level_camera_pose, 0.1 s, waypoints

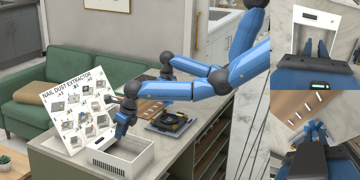R 150 774 1632, 0 100 1, 86 0 52, 26. L -71 734 1214, -26 95 17, 54 0 84, 24. Base. Camera 864, -1 40 91, 100 2 0
R537693658500600501586500552026 L482683554474595517554500584024 B500500500

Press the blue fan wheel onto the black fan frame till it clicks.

R538693633500600500580500560014
